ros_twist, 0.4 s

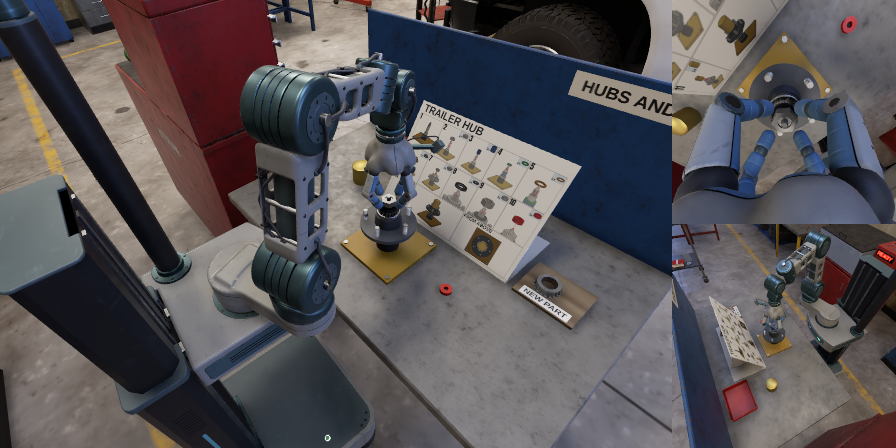R 428 -36 178, 0 0 -100, -100 -5 0, 45, tips 0 -31 157, 32 0 157, 0 32 157, -31 0 157. Base. Camera -17 -520 742, 37 61 -70, 81 -58 -8

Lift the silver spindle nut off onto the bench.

twist: {linear: {x: 0.000, y: 0.000, z: -0.001}, angular: {x: 0.01, y: 0.00, z: -1.98}}
gripper: {position: 0.047}
thumb: {thumb_x: 0.000, thumb_y: -0.003, thumb_z: 0.001}
index: {index_x: 0.000, index_y: 0.000, index_z: 0.000}
middle: {middle_x: 0.000, middle_y: 0.000, middle_z: 0.000}
ring: {ring_x: 0.000, ring_y: 0.000, ring_z: 0.000}
cmd_vel: {linear: {x: 0.000, y: 0.000}, angular: {z: 0.000}}
